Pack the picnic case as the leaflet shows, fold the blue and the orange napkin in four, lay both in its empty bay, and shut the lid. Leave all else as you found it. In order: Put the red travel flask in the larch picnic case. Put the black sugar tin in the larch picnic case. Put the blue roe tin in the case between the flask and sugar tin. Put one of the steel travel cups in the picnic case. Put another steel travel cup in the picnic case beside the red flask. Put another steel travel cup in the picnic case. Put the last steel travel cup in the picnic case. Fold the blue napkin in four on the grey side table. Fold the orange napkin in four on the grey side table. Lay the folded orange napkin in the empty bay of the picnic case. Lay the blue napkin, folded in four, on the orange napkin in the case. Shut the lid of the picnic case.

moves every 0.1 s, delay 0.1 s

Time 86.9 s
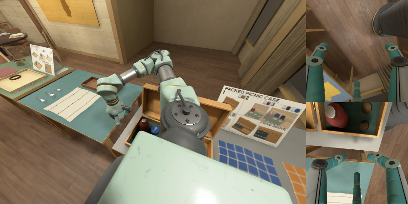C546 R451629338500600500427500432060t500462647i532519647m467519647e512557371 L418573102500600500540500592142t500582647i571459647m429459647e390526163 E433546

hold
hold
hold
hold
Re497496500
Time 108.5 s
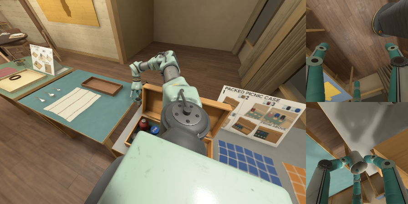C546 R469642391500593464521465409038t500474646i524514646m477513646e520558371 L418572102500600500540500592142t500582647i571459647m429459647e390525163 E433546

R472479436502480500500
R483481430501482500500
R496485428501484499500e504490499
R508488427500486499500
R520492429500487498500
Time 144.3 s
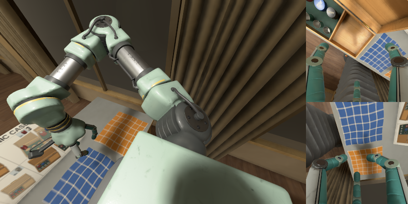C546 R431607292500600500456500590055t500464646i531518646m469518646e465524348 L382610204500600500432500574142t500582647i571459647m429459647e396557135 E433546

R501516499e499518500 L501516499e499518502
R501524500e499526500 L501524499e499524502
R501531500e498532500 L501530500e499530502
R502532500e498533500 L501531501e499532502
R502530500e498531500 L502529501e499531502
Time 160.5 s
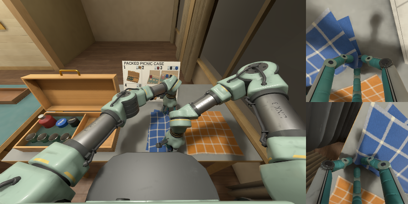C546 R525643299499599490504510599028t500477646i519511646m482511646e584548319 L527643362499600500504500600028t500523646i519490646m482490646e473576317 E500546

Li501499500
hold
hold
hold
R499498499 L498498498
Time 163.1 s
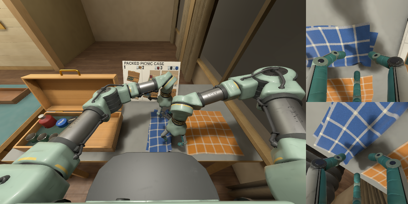C546 R528633310499600493600501503064t500460647i534520647m465520647e594552314 L517633353500600500456500590064t500540646i535480647m465480647e453575321 E500546

R501500511501551497500 L488499489500484500500
R501500511501551497500e504511498 L487499488500484500500
R501500511501551497500 L487500488500484500500
R501499511501551497500 L487500489500484500500
R501500511501551497500 L488500489500484500500e486504499
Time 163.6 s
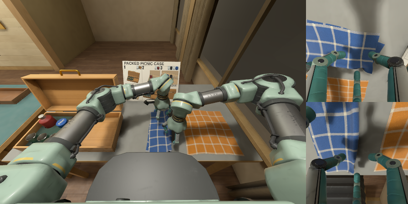C546 R528633315499600495578498437064t500460647i534520647m465520647e596557313 L512633349500600500437500577064t500540646i535480647m465480647e446576321 E500546

R502500511501551497500 L488500489499484499500e486500500
R502500511501552498500 L488499489500485500500
R502499511501552498500 L488499489500485500500
R501500511501552498500 L488499489500485500500
R501500511501551498500 L488500489500485500500
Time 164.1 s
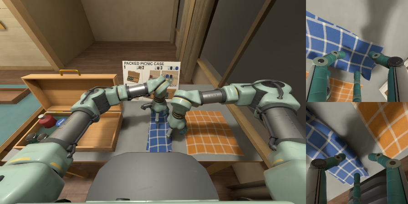C546 R529634319499600496525497403064t500460647i534520647m465520647e598561312 L508633345500600500423500564064t500540646i535480647m465480647e442576321 E500546

R501500511501551498500 L488500489500485500500e488504498
R501499511501551498500 L488500490500485500500e488500499
R501499511501551499500 L489500490500485500500e488500499
R501499511501551499500 L489499489499485499500
R501500511500552499500 L489499489499485499500
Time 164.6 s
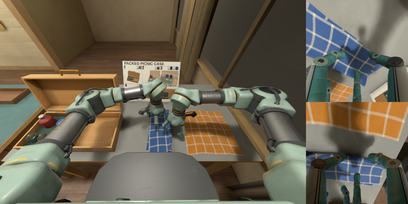C546 R530634324500600498456498410064t500460647i534520647m465520647e598567311 L504634341500600500411500546064t500540646i535480647m465480647e436577320 E500546

R502500512500552499500 L488499488499484500500
R501500511501551499500 L487500488500483500500
R501500511501551499500 L485500487500480500500e485505496
R501500510501549500500 L484500486500479500500e483502496
R501499509501542500500 L485499487500480500500e485500497
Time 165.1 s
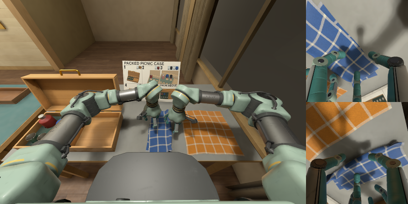C546 R531634329499600499408499461064t500460647i534520647m465520647e598573310 L499634337501600500403501525064t500540646i535480647m465480647e431579319 E500546

R501499507501532500500 L488500489500484500500
R501499504500520500500 L492499492500490500500
hold
hold
L500499499
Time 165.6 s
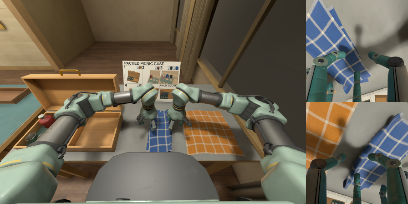C546 R531634332499600499400499503064t500460647i534520647m465520647e598577309 L495634333501600500400501504064t500540646i535480647m465480647e426580318 E500546

hold
hold
R489505499501500499500
R480511500
R476518500501500498500
R480520500
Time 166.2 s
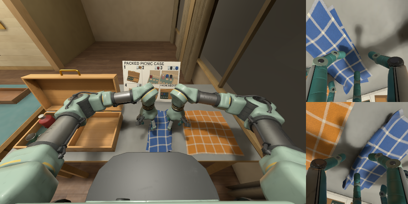C546 R528636332499600500400499504064t500460647i534520647m465520647e594579311 L495634333500600500400500504064t500540646i535480647m465480647e426580318 E500546

R487521499
R494519499
R499516499
R503512499500502500500
R505507500500503500500
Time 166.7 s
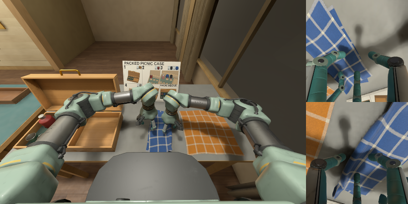C546 R524645332501600500400501504064t500460647i534520647m465520647e591583311 L495634333501600500400501504064t500540646i535480647m465480647e426580318 E500546

R507503500500505500500
R508502500500505500500
R510502501500506499500
R510502501500506499500i499498500
R510502500500506499500
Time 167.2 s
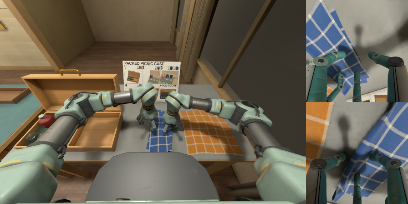C546 R526645333500600500400500509065t500460647i535521646m466521646e593584310 L495634334501600500400501504064t500540646i535480647m465480647e426580318 E500546

Rm499499501
R504502499i499497501
hold
Rm498498501
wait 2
R502495499 L501499500
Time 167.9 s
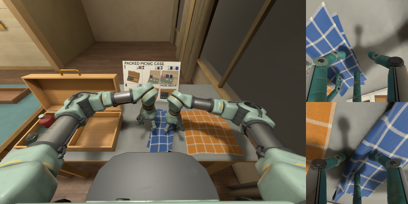C546 R528645334500600500401500515064t500460647i535520647m466520647e594584309 L495634334501600500400501504064t500540646i535480647m465480647e426580318 E500546

R503487498 L502499501500502499500
R505479497501500500500i499498500m498499500 L506499505500505498500
R507473495501501501500i500500499m500500499 L510499508500509498500
R509472493501501502500i500501499m501501499 L510499508500509498500
R510475492500501503500 L509499506500508498500
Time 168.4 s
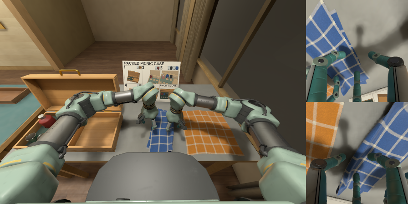C546 R530638332499600501401499515063t500460647i534518646m465519647e597580309 L497634336502600499401502512064t500540646i535480647m465480647e428580319 E500546

R508483494m501501500
hold
R501496498 L500499500
Ri500501500
hold
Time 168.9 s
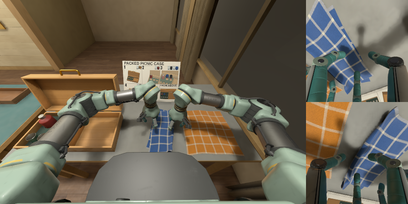C546 R532634331497600500401497516064t500460647i534519646m465520646e600578308 L499634337504600499401504515064t500540646i535480647m465480647e429580319 E500546

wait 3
L500499499
hold
hold
R499508500 L499508499500501500500
R498517501501500500500 L499517499
R498526501 L498526498
R498529501 L499529498
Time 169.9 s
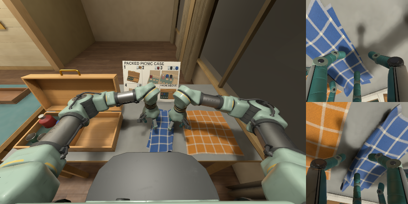C546 R532637332497600501401497516064t500460647i534520646m465520646e600580308 L499638337504600499401504516064t500540646i535480647m465480647e429581318 E500546

R499525501500501501500 L498525498
R499520500 L499519498
R499511500 L499511499
R499505499501500500500
hold
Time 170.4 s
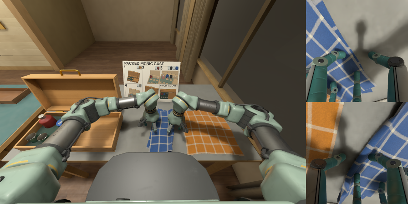C546 R532645333497600501401497517064t500460646i534520646m465520646e599585306 L498645337503600500401503516064t500540646i535480646m465480647e429586317 E500546

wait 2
Ri501500501
Ri500499500 Li499500500m501501500
R499504499t500503500i495497499m505497499 Lt500497500i495503499m505503499
Rt500507499i492495498m509495498 L500505498t500494499i491505498m509505498
R498505499t500509498i489494497m511493497 L501505498t500491498i489506497m512507497
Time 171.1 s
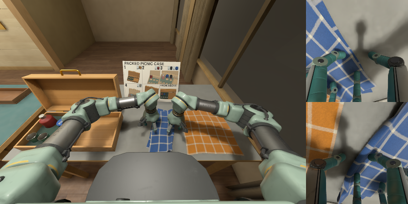C546 R532645333498600501401497516058t500461646i531518645m469518646e599585307 L498645338503600500401503516059t500539646i532481646m469482646e430586318 E500546

Rt500507499i494496499m506496499 Lt500493500i493504499m507504499
R496504499t500509499i493496499m506496499 L503504498t500491499i493504499m507504498
Rt500506500i498499500m502499500 Lt500494500i498502500m502501500
R496503499t500509499i495497499m505497499 L503504498t500491499i495503499m505503499
Rt500506500i499499500m502499500 Lt500494500i498501500m502501500
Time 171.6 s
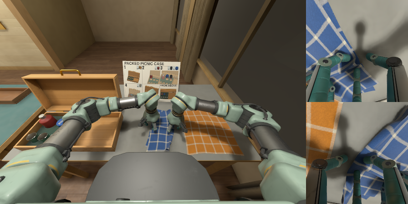C546 R531646333498600501401498516042t500466645i523513644m477513644e598585307 L499646337502600500401502516042t500533645i523487644m477487644e430586318 E500546

R497503499t500508499i496498499m504498499 L503504498t500492499i495502499m505503499
R497503499t500505500i499499500m501499500 Lt500495500i498501500m502501500
Rt500507499i496498499m504498499 L503504498t500493499i496503499m504503499
R497503499t500503501i499499501m501499501 Lt500497500i499501500m501501500
R497503499t500505500i496498500m504498500 L502504498t500494499i496502499m504502499
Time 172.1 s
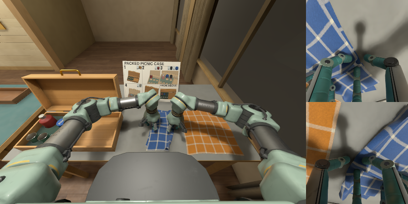C546 R531646333498600501401497516031t500473644i519511643m481511643e598586307 L500646337503600500401503516029t500526644i518490643m482490643e431587317 E500546

R496503499t500503501i499499501m501500501 L502503498t500498501i499500501m501500501
Rt500506500i496498499m504498499 L502503498t500495500i497502500m503502500
R497504499t500504500i499499500m501499500 L502503498t500498501i499500501m500500501
R497504499t500506499i496498498m504497498 L502504498t500495500i496502499m504502499
R497504499t500503500i498499500m502499500 L502504498t500498501i499500500m501500500
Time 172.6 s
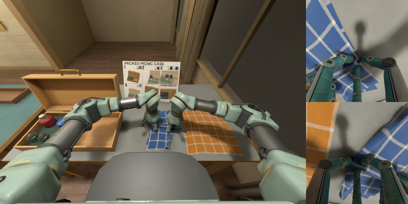C546 R530646333497600501401497516024t500477644i516509643m484509644e597586308 L500646337503600500401503516023t500522644i516491644m484491643e431587317 E500546

Rt500505499i495498498m505498498 L503504498t500495500i496502499m504502499
R497503499t500504500i496498499 Lt500498500i499500500m501500500
R497503499t500504500m504498499 Lt500496499i497502499m504502499
R497503499t500503500 L502504498t500496500i497502499m504502499
R497503499t500503501i497499500m502499500 L502503498
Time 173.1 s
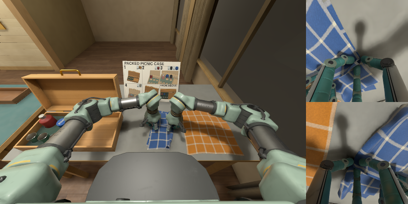C546 R530646333497600501401497516014t500482643i512507642m489507642e597586308 L501646337503600500401503516015t500518643i513493643m488493642e432587317 E500546

R497503499i498499500m502499500 L502503498i497501499
R496503499i497498500 L502503498t500498500i497501499m502501499
Rt500503500i497498499m503499499 L502503498t500498500
R496503499t500503500m503498499 L503503498t500498500i498501500m502501500
Rt500503500i498498499 Li498501500
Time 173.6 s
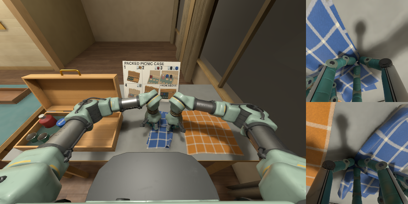C546 R529646333497600502401497516009t500485643i509506642m490506642e596586308 L501646337503600500401503516010t500515643i510494642m490494642e432587317 E500546

R497503499
R497503499i498498499m503499499 L502503498t500498500i497501499m502502499
R496503499t500503500 L502503498
L502503498t500497500i497501499
Ri497499499 Lm503501499
Rm503498499
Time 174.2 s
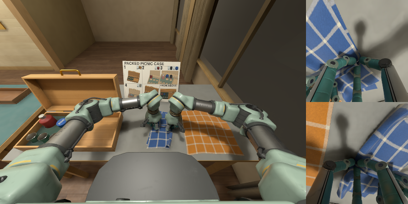C546 R528646333497600502401497516007t500486643i509505642m491505642e596586308 L502646337503600500401503516008t500515643i510494642m491495642e433587318 E500546

Ri497498499 Li497502499
Lm503502499
Rt500503500 Lt500497500
hold
R499499499i497498499 L501499499
R499494499t500504499 L501494498m504502498
R499488499i496498499m504498499 L501488498t500496499i496502498
R499482499t500505498m505498498 L501481499
R499476498i495497498m505497498 L500476499t500496499i495503498
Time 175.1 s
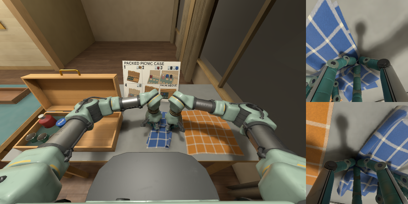C546 R528644333497600501401496516006t500487644i508505643m491505643e596585308 L502644336503600499401504516007t500513644i509495643m491495643e432585317 E500546

R499474498 L500474498m504502498
R499473498 L499473498
R499474499m506497497 L499474499t500496499m505503498
R499479499 L499479499i495503498
L500487499
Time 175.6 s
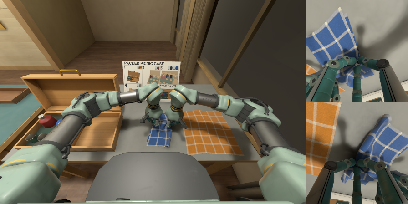C546 R528634333496600501401496516006t500487644i508505644m491505644e596579310 L502634336504600499401504516006t500512645i509495643m491495643e432579319 E500546

R500493499 Lt500495498m506503497
R500497499 Li494504497
Lm506503497
hold
R499496499 L499496499
R498487497499500500500 L498487497
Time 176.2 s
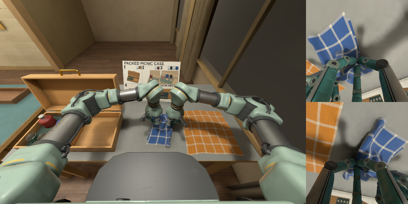C546 R528632333496600501401496516006t500487644i508505644m491505644e596578310 L502633336504600499401504516006t500512645i509495644m491495644e432578320 E500546

R496477494499499500500 L496476494501499500500
R491467488499497500500 L491467487501498500500
R485462481500496500500 L486462479500496500500
R480459473500494500500 L481460470500495500500
R476459468500493500500 L478459464500493500500
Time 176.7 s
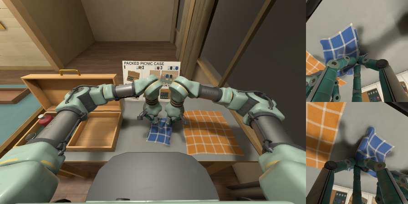C546 R524621328496600500401496513006t500487644i508505644m491505644e594572313 L499621331504600500401504513006t500512645i509495644m491495644e428572320 E500546

R474459466500493500500 L476459460500493500500
R475461466499493500500 L476461460499493500500
R477465469499494500500 L477465464499494500500
R482472474499495500500 L482472471499495500500
R489482483 L488482482
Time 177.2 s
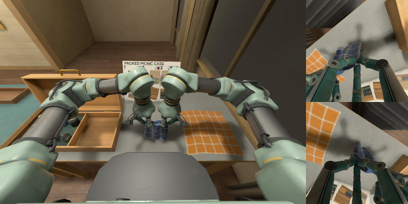C546 R515606316496600500400496504006t500487644i508505644m491505644e585564318 L490606317504600500400504504006t500512645i509495644m491495644e421565320 E500546

R494490491500498500500 L495491490
hold
R500499499
L500498499
hold
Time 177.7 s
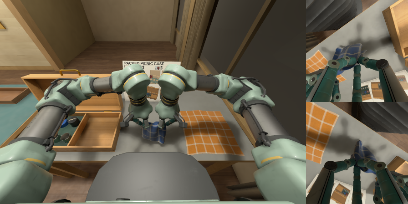C546 R513604314496600500400496502006t500487644i508505644m491505644e583562319 L489604314504600500400504503006t500512645i509495644m491495644e420564320 E500546

hold
L500499499
hold
hold
hold
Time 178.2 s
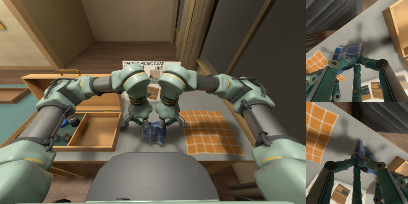C546 R513604314496600500400496502006t500487644i508505644m491505644e583562319 L489604314504600500400504503006t500512645i509495644m491495644e420564320 E500546

R501509509 L500510509501499500500
R501520519 L499520519
R502530529 L499530530
R502533535501500500500 L499533535
R503532538 L499532538
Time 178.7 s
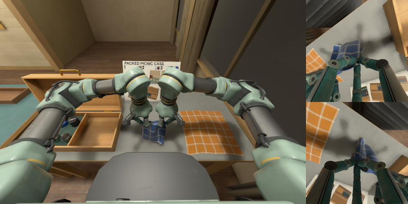C546 R514612321496600499400496502006t500487644i508505644m491505644e585566318 L489612322504600500400504502006t500512645i509495644m491495644e418568319 E500546

R502531540 L500531540
R502530540 L500530540
R501531540 L500531540
R501532539 L500532539
R501532539 L500532539
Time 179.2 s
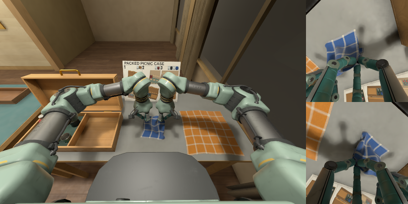C546 R515625338496600500400496502006t500487644i508505644m491505644e584572317 L489625338504600500400504502006t500512645i509495644m491495644e420574318 E500546

R501532539 L500532539
R501531539 L500531539
R501529540 L501529541
R501527541 L500528541m506503497
R500523539t500501500i499499499m501499499 L501524539t500500499i498501499m501501499
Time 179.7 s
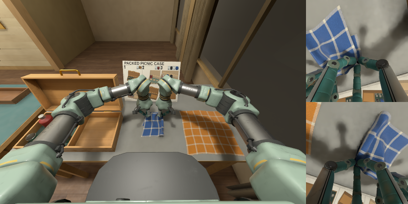C546 R515637352496600500400496502006t500487644i508505644m491505644e579576318 L489637353504600500400504502006t500512645i509495644m491495644e425578318 E500546

R501519534t500493502i508504502m493504502 L500519534t500508501i507496501m493496501
R500512522t500488502i513508503m487508503 L500511522t500513502i513493503m487492503
Rt500488502i514508503m487508503 Lt500513502i514492503m486491503
R500501503i509505502 Li509495502m491494502
L500499499t500503500
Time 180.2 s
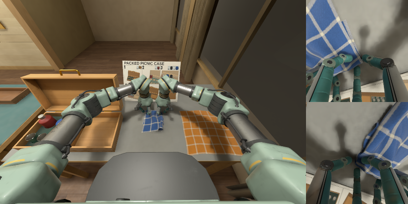C546 R515643363496600500400496502031t500476647i520512646m480512646e572579318 L489643364504600500400504502032t500525646i520488646m480488646e432580319 E500546

hold
R500497499t500497500i503502500m497502500 L500497499t500504500i504498500m496498500
R500487499t500494500i506504500m495503500 L500488499t500506500i505497500m495497500
R500476499 L500476499m495497500
R500464499 L500464499
